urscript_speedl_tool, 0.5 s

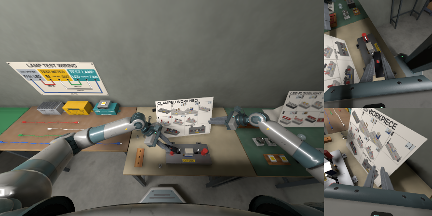R 347 628 440, -55 70 45, 64 0 77, 20. L 42 641 258, 62 76 -20, -30 0 -95, 28. Base. Head 0 48. Camera 793, 0 75 67, 100 0 0

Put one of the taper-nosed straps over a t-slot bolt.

speedl(in_tool([-0.001, 0.000, 0.000, 0.00, 0.00, 0.00]), a=5) # right
rq_move(216) # right
speedl(in_tool([0.041, -0.029, 0.078, 0.29, 0.01, -0.34]), a=5) # left
rq_move(253) # left
set_base([0.000, 0.000, 0.000])
set_head([0.00, 0.00])
